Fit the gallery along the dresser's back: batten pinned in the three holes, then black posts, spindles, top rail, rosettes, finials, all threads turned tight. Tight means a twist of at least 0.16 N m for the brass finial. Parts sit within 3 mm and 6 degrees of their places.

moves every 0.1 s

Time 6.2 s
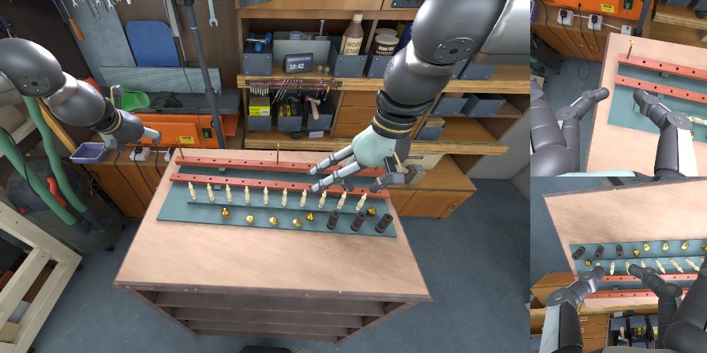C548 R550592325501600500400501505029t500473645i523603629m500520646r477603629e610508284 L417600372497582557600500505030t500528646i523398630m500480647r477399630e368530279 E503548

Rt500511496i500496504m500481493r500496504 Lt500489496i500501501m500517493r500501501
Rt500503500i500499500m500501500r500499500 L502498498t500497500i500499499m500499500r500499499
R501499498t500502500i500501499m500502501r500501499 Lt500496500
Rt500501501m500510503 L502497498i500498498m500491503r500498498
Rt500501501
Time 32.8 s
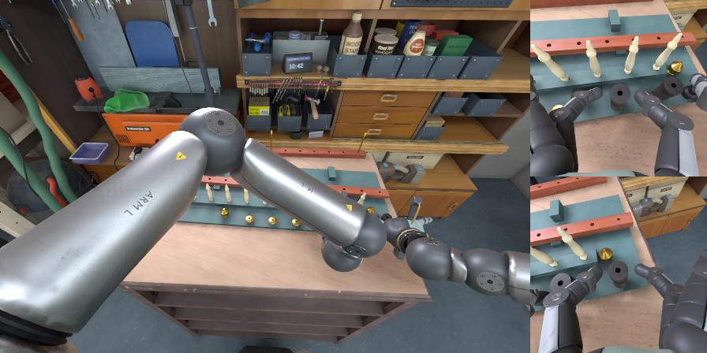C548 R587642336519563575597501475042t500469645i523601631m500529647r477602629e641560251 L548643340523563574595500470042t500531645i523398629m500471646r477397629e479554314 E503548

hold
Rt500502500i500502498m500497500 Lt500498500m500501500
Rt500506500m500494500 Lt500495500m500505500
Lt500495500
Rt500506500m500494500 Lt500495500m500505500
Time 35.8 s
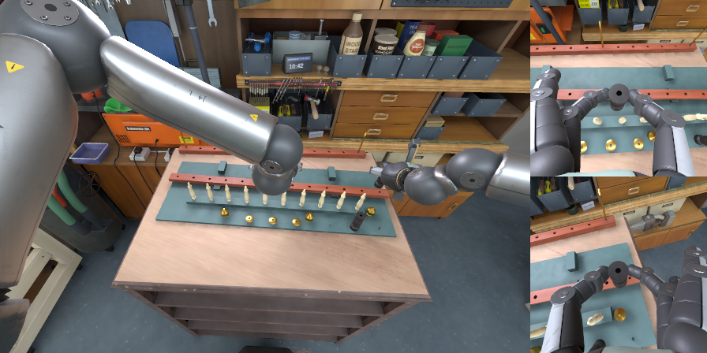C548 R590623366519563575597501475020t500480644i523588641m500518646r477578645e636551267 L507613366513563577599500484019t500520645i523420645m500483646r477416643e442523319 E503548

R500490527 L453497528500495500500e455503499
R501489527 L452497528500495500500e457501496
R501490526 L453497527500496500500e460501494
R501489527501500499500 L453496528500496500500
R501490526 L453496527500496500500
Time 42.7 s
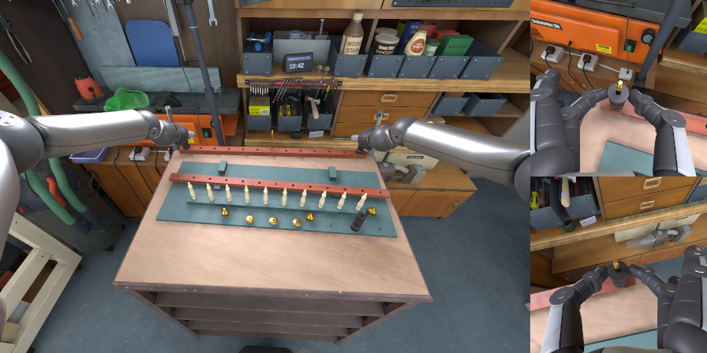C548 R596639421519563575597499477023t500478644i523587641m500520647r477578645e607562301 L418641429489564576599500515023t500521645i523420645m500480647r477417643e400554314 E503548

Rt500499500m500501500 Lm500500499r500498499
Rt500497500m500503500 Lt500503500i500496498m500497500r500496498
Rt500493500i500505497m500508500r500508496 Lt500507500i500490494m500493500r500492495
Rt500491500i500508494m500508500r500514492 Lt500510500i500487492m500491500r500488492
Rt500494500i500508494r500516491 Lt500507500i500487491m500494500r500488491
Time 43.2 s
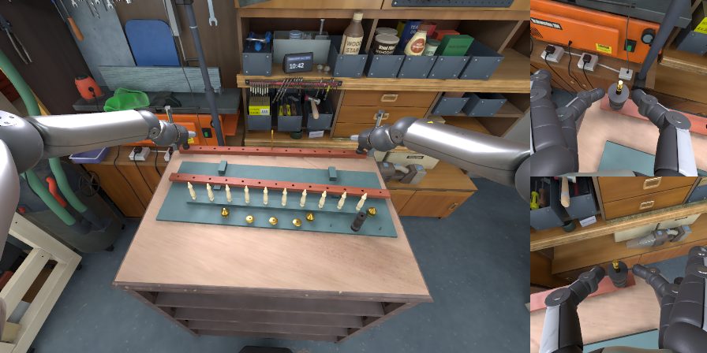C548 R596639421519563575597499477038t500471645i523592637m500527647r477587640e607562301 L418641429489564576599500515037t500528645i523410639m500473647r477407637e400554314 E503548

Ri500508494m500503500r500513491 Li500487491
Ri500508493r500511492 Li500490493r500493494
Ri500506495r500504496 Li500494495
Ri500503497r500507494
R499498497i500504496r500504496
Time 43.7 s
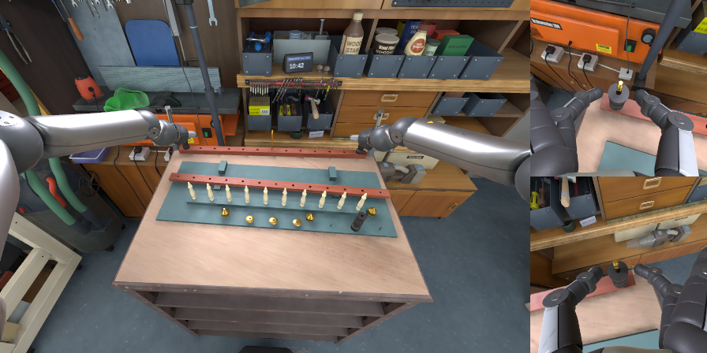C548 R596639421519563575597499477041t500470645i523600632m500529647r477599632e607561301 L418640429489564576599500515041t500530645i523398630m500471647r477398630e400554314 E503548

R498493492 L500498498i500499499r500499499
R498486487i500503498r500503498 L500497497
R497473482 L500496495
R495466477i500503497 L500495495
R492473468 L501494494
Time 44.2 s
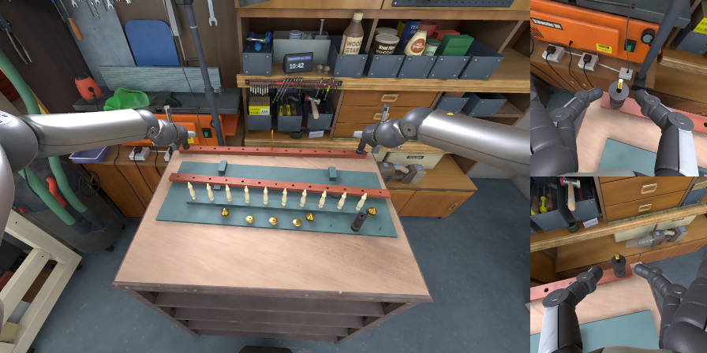C548 R594628412519563575597499477041t500470645i523602630m500529647r477602630e614555296 L418639428489564576599500515041t500530645i523398629m500471647r477397629e399553313 E503548

R488485458i500501499e520489483 L501494494
R486495452e518494481 L501493494
R485500450e517498482 L501493493
R485503449e515499484 L500492492
R484502449500501501500 L500491492
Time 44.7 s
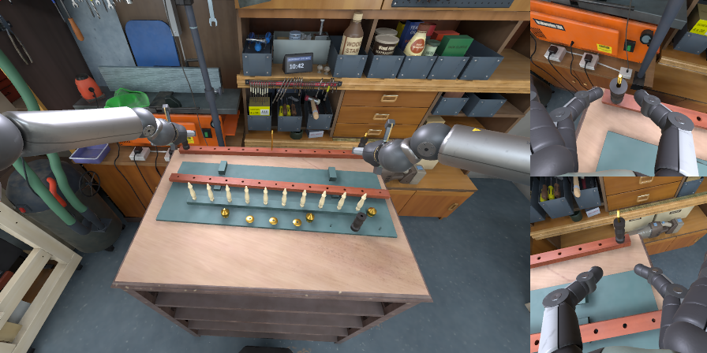C548 R586626387519563575597499477041t500470645i523603629m500529647r477601630e625552285 L418636425489564576599500515041t500530645i523398629m500471647r477397629e396550312 E503548

R484502449 L501490492
R485503449 L501489493
R485503449 L500489494
R485502449 L500489496
R485502450 L501490496
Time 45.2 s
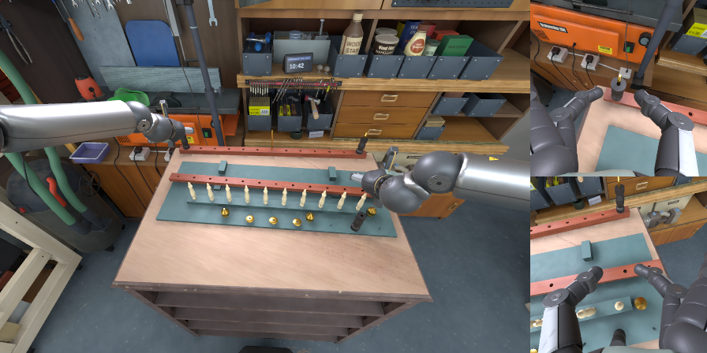C548 R577627360519563575597500476041t500470645i523603629m500529647r477601630e631553278 L419631422489564576599500514041t500530645i523398629m500471647r477397629e393547310 E503548

R485503451500501500500e495503508 L500491497
R487503458e489502515 L500493498
R489503466e485502520 L500495498
R489503471e475492532 L500496498
R489504475500500500500e463472542 L500496498e501502500
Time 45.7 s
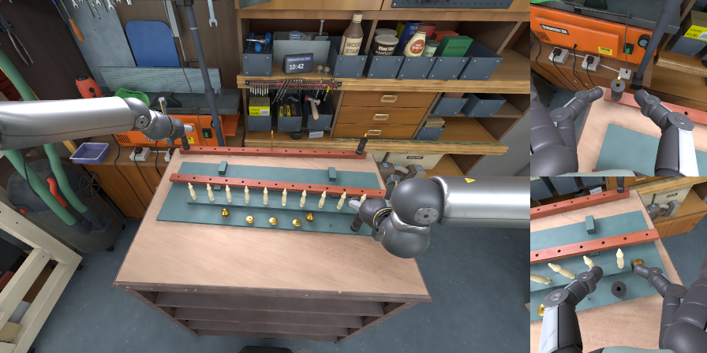C548 R570630340518563576597500476041t500470645i523603629m500529647r477601630e625554285 L419628422489564576599500514041t500530645i523398629m500471647r477397629e392546309 E503548

R492506481e453459544
R496509484e443459543 L498499498
R496509484e429462543 L499496499
R497509486e423470537 L500497498
R499511492e444487523 L501497498
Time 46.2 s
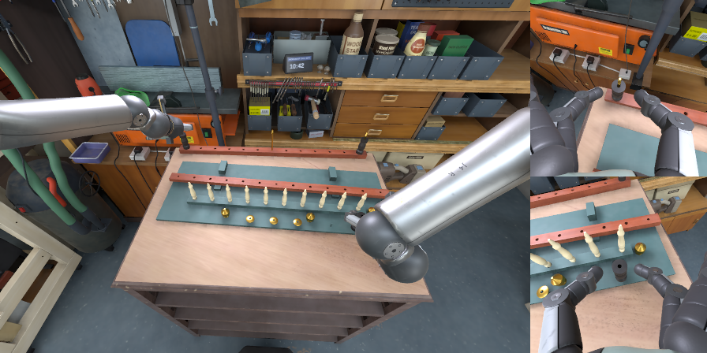C548 R569634332518563576597500477041t500470645i523603629m500529647r477601630e594534307 L419627421489564576599500514041t500530645i523398629m500471647r477397629e392545308 E503548

R500513496e478506510 L501497498
R501510497 L502497498
hold
hold
hold
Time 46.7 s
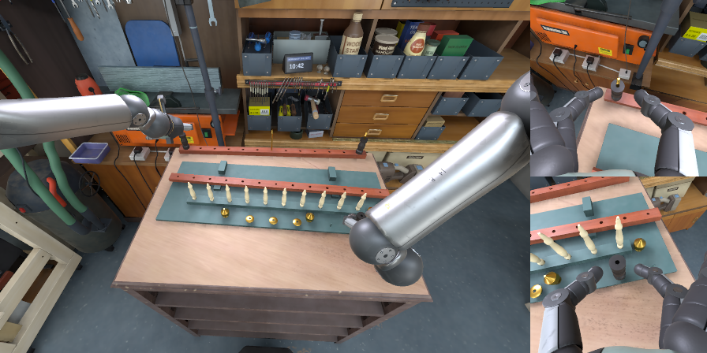C548 R569637332519563575597500476041t500470645i523603629m500529647r477601630e587536310 L419626421489564576599500514041t500530645i523398629m500471647r477397629e391545308 E503548

hold
hold
hold
R499500497
hold
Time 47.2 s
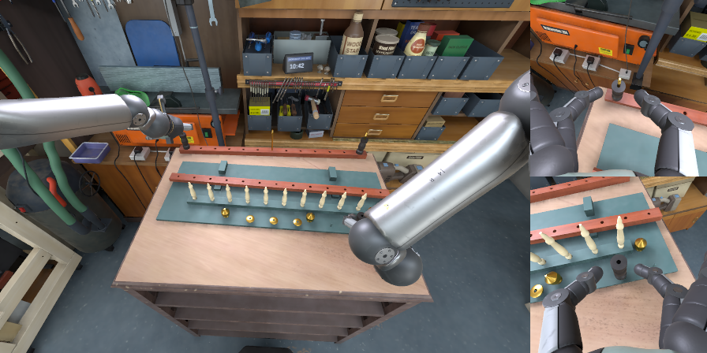C548 R569638332519563575597500476041t500470645i523603629m500529647r477601630e587536310 L419627421489564576599500514041t500530645i523398629m500471647r477397629e392545308 E503548

hold
hold
R501504501500501500500
R502509505
R503511508e525502490
R503510507e527501488
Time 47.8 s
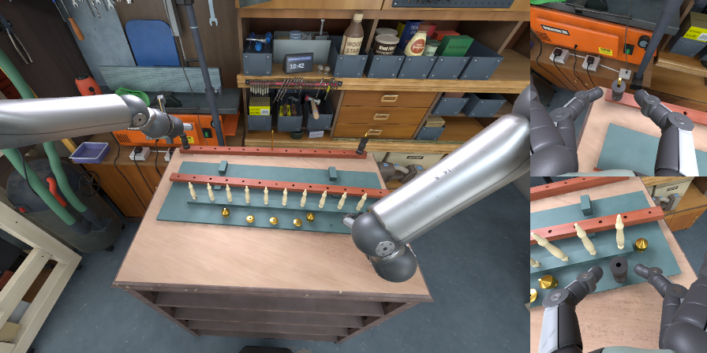C548 R570641335520563575597500475041t500470645i523603629m500529647r477601630e593537308 L419627421489564576599500514041t500530645i523398629m500471647r477397629e392545308 E503548

R501505503500500501500e518501492
R499500499
hold
hold
Rt500501500m500498500
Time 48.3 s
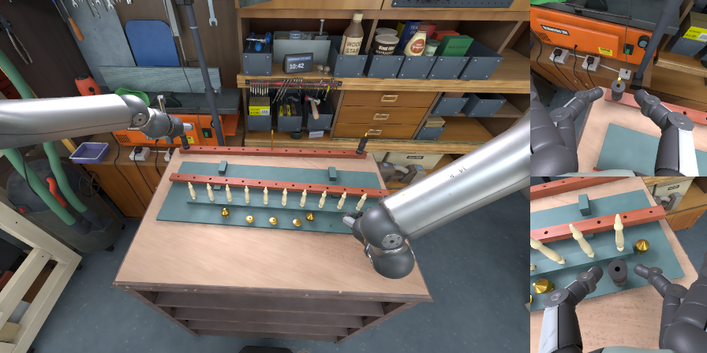C548 R570642337519563575597500475041t500470645i523603629m500529647r477601630e598537306 L419627421489564576599500514041t500530645i523398629m500471647r477397629e392545308 E503548

Rt500504500m500495500
Rm500495500
Rt500504500m500495500
Rt500504500m500495500
Rt500504500m500495500
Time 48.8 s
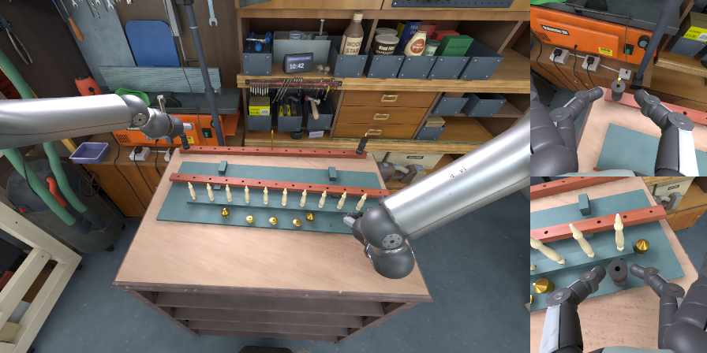C548 R570642337519563575597500475030t500474645i523603629m500522647r477601630e598537306 L419627421489564576599500514041t500530645i523398629m500471647r477397629e392545308 E503548

Rt500504500m500495500
Rt500504500m500495500
Rt500504500m500495500
Rt500501500m500496499
Rt500506498i500496504m500489495r500499501
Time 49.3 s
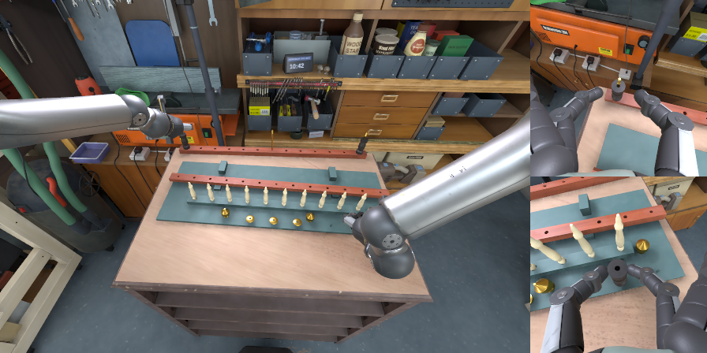C548 R570642337519563575597500475023t500477645i523603629m500518647r477601630e598537306 L419627421489564576599500514041t500530645i523398629m500471647r477397629e392545308 E503548

Rt500511496i500494505m500482492r500495504
R500498498t500512496i500494505m500482492r500492506
R500491498t500513496i500494505m500482493r500493505e508500496
R499481498i500494505r500493505e515500492
R500471498i500493505r500493504
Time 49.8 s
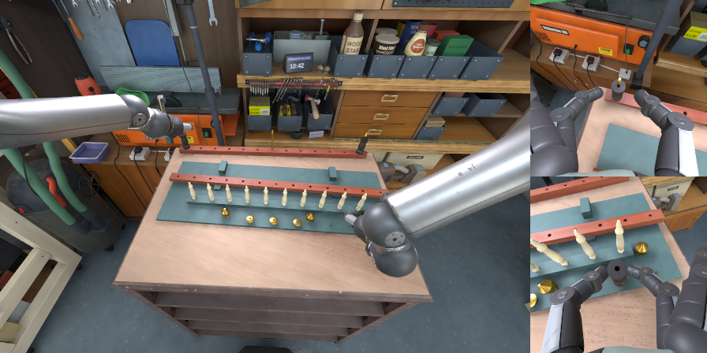C548 R570638337519563575597500475020t500479644i523595636m500517646r477593637e602536303 L419627421489564576599500514041t500530645i523398629m500471647r477397629e392545308 E503548

R500464497r500493504
R499460498m500481492r500493504
R498460499i500496503r500493504
R494463506i500495503r500493504
R489469514500499500500i500497502r500494503
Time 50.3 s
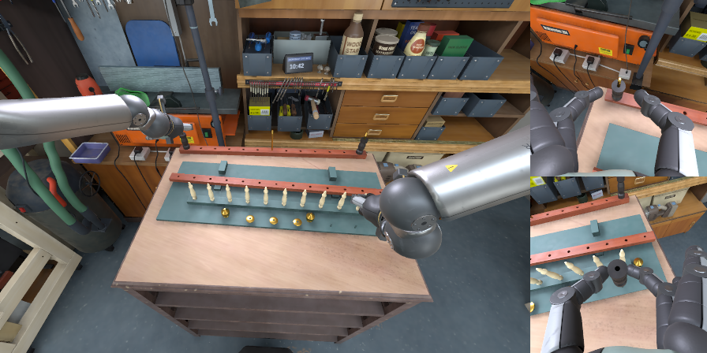C548 R569619338519563575597500475020t500479644i523587641m500517646r477582643e606521296 L419627421489564576599500514041t500530645i523398629m500471647r477397629e392545308 E503548

R480480526500496500500
R472491536500495499500e495500504
R469496540501495500500e488503510
R466497541501494500500e493511511
R467496540500494500500e497518511
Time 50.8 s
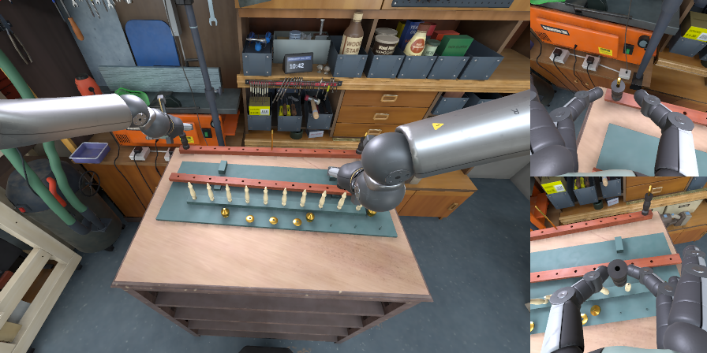C548 R554613357513563577599500484020t500479644i523586642m500517646r477578645e603521297 L419627421489564576599500514041t500530645i523398629m500471647r477397629e392545308 E503548

R469496539500494500500
R469496539501494500500
R469496539501494500500
R469496540501494500500
R469497540500494501500
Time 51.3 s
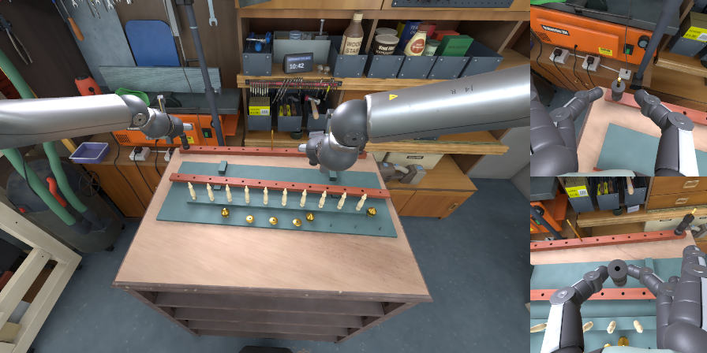C548 R539611378506563577600499493020t500479644i523586642m500517646r477578645e594526304 L419627421489564576599500514041t500530645i523398629m500471647r477397629e392545308 E503548

R469496539500494501500
R469496539501494500500
R469496540501494500500
R470497540501495500500
R470496540501495500500
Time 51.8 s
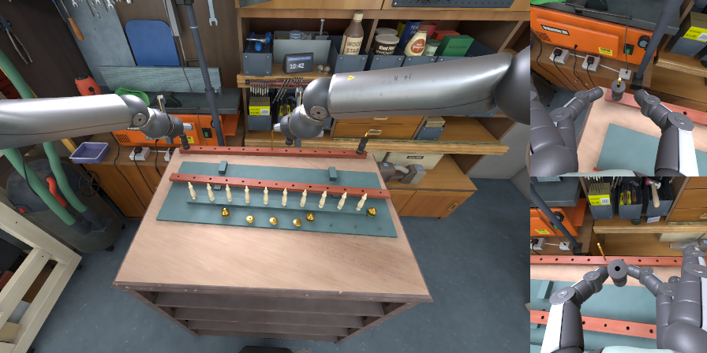C548 R520609403497563578600499504020t500479644i523586642m500517646r477578645e580530311 L419627421489564576599500515041t500530645i523398629m500471647r477397629e392545308 E503548

R470497539500494500500
R476501538500495500500
R484507536501497501500
R493509527
R500508516501499500500
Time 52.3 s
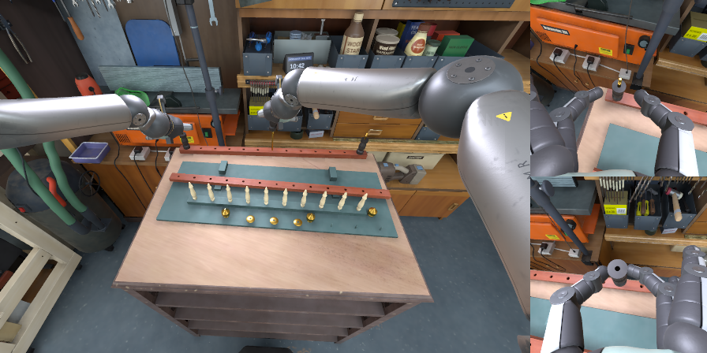C548 R508611423491563577599500512020t500479644i523586642m500517646r477578645e564538315 L419627421489564576599500515041t500530645i523398629m500471647r477397629e392545308 E503548

R503504506
R503501501
hold
hold
hold
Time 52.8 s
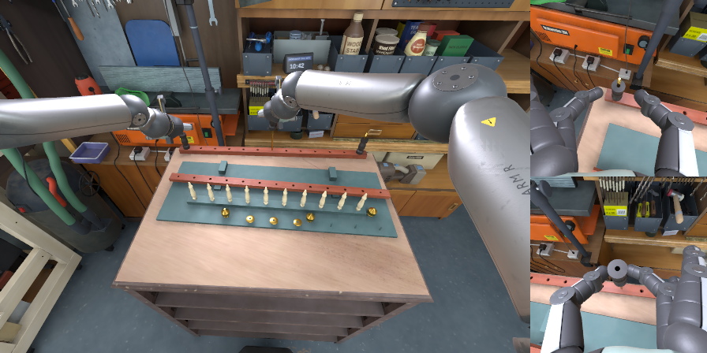C548 R508613425491562578599499512020t500479644i523586642m500517646r477578645e562540316 L419627421489564576599500514041t500530645i523398629m500471647r477397629e392545308 E503548

hold
R503499498
R504499499
R504499499
hold
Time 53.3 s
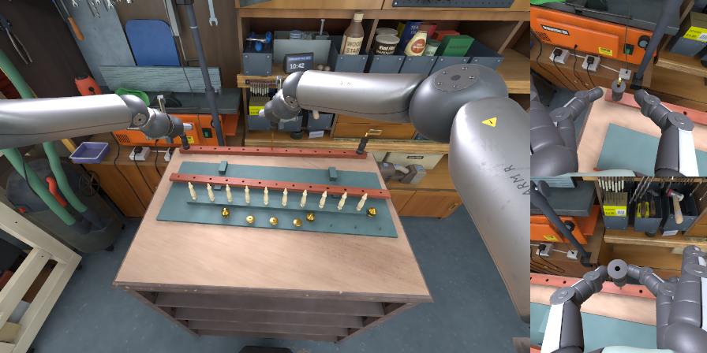C548 R509613425491562578599499512020t500479644i523586642m500517646r477578645e562540316 L419627421489564576599500514041t500530645i523398629m500471647r477397629e392545308 E503548

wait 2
R501499498
R500500498499500501500
hold
R501500498
R501501498
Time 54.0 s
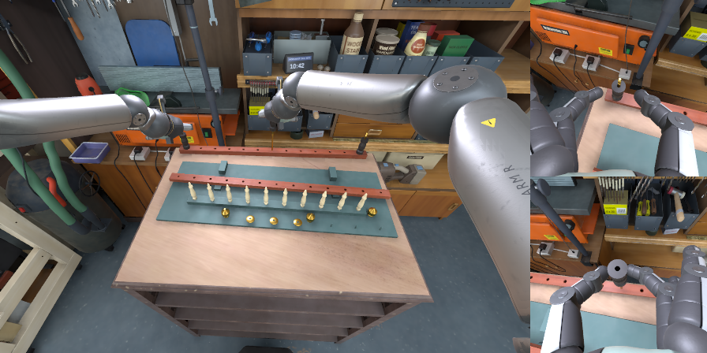C548 R509614425490563577599500512020t500479644i523586642m500517646r477578645e562541316 L419627421489564576599500514041t500530645i523398629m500471647r477397629e392545308 E503548

R501502498
R501502498
R502503498
R502504498
R501504498
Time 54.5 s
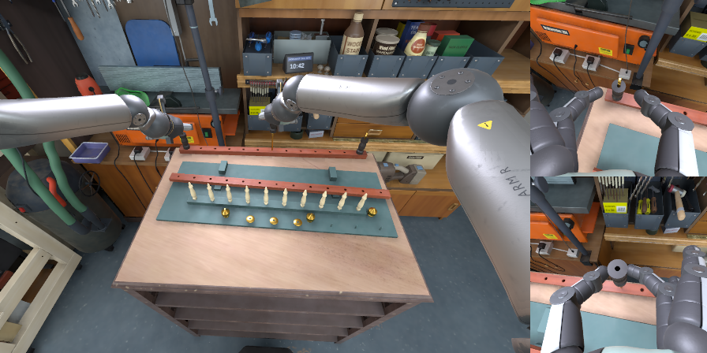C548 R509616425490563577599500512020t500479644i523586642m500517646r477578645e562542316 L419627421489564576599500514041t500530645i523398629m500471647r477397629e392545308 E503548

R501503498
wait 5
R501498498
hold
R501498498
hold
hold
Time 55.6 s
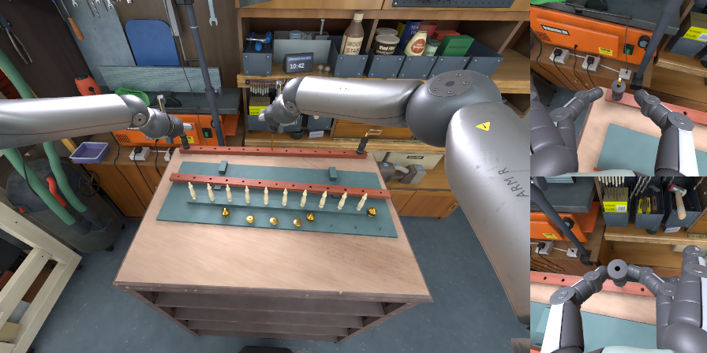C548 R508617425490563577599500512020t500479644i523586642m500517646r477578645e562542316 L419627421489564576599500514041t500530645i523398629m500471647r477397629e392545308 E503548

R501508498m500482493r500499500
R501518498
R501528498
R502532499
R502535498
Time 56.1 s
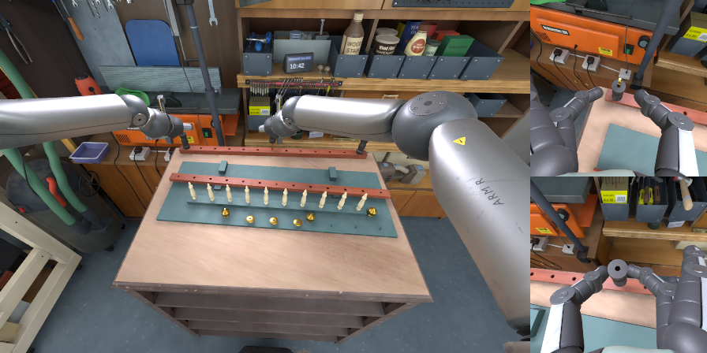C548 R509630425490563577599500512020t500479644i523586642m500517646r477577645e560549317 L419627421489564576599500514041t500530645i523398629m500471647r477397629e392545308 E503548

R501531498
R501523497
R501515498
R501506498
hold
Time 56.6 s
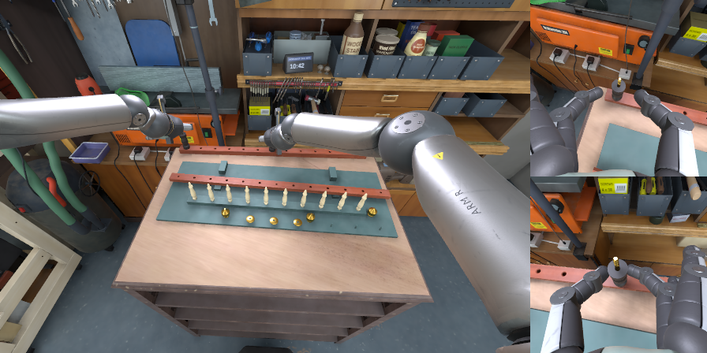C548 R508639425490563577599500512020t500479644i523586642m500517646r477577645e558557317 L419627421489564576599500514041t500530645i523398629m500471647r477397629e392545308 E503548

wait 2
Rt500509497m500486495 Lt500498500m500502500
Rt500503499m500495499 Lt500495500m500505500
Rt500499500m500501500 Lm500506500
Lt500495500m500505500
Rt500499500 Lt500495500m500505500
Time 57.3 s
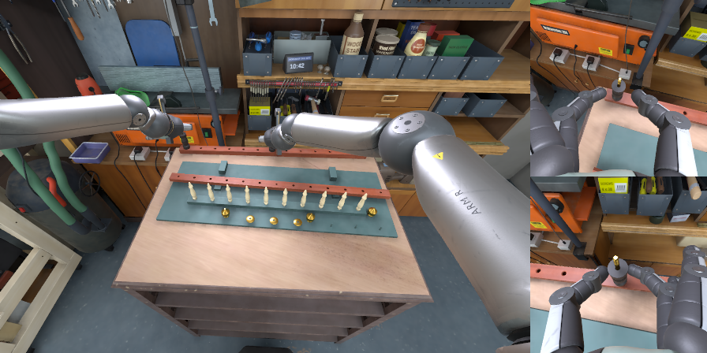C548 R508640425490563577599500512023t500478645i523586642m500519647r477577645e558557317 L419627421489564576599500514031t500526645i523398629m500477647r477397629e392545308 E503548

Rt500499500m500500499 Lt500499499m500503499
Rt500497500i500501499m500503500r500502499 Lt500495498i500502502m500509497r500502502
Rt500492500i500506496m500509500r500509495 L501498498t500498500i500499500m500501500r500500499
Rt500491500i500509493m500510500r500514493 Lt500496500i500501501m500505499r500501501
Rt500494500i500510493m500507500r500518489 Lt500492498i500503503m500511496r500505504
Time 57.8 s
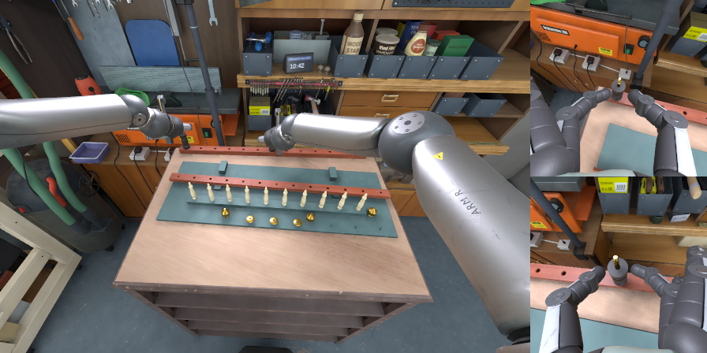C548 R508640425490563577599500512036t500471645i523591639m500526647r477585641e558557316 L419627421489564576599500514021t500521644i523398630m500483646r477398630e392545308 E503548

Rt500498500i500510492r500514491 Lt500500501i500499499m500498501r500499499
Ri500508494r500510492
Ri500504496r500507495
Li500499499
R502497497i500504496 L502499497
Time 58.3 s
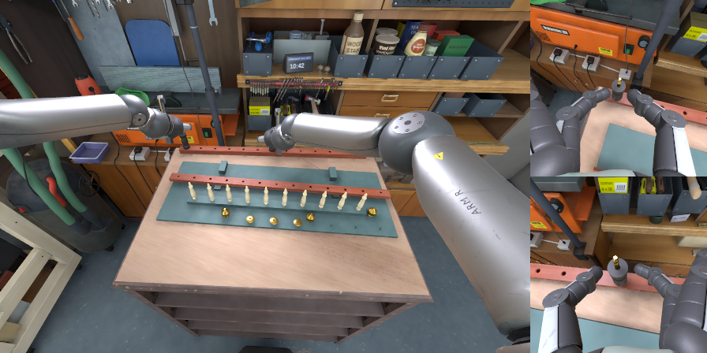C548 R508640425490563577599500512042t500469645i523599633m500529647r477602630e558557316 L419627421489564576599500514022t500521645i523397629m500481647r477398629e392545308 E503548

R502492492i500502498 L503499494
R503486487 L504498490
R504474481 L506498483
R507465477500501500500i500502498 L508499476
R516472470500503500500 L509499470
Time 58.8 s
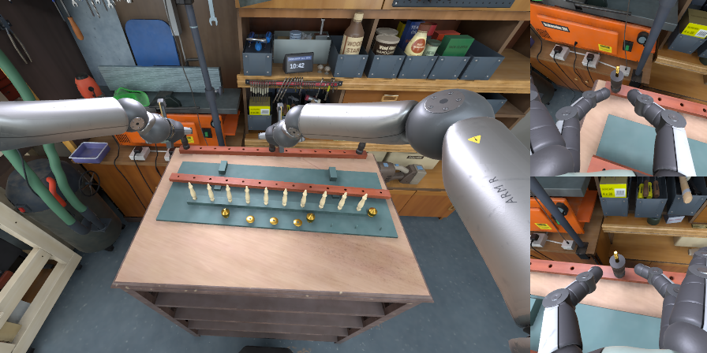C548 R510629418491563577599500512042t500469645i523597634m500529647r477602630e566547316 L421627414489564576599500514022t500521645i523397629m500481647r477397629e388544305 E503548

R526485463500505500500e530480494 L510500467
R533495460500506500500e532484492 L512501465501500500500
R535500460500506500500 L513500466
R536501459500506500500 L513501465
R535501459500506500500 L513500465
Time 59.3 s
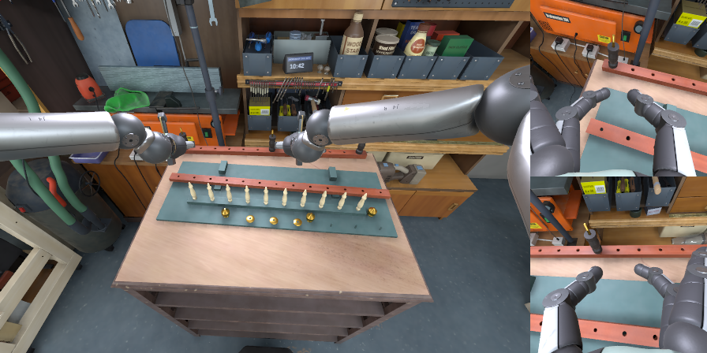C548 R526626397499562578600500502042t500469645i523596635m500529647r477602630e585538311 L427627396489563577599500514022t500521645i523397629m500481647r477397629e382543300 E503548

R535501459500506500500 L512500464
R535501459500507500500 L512500465
R534501459500507500500 L511501465
R535502459500506500500 L512501464e499500499
R535502459500506500500e521497488 L513501465e502499501
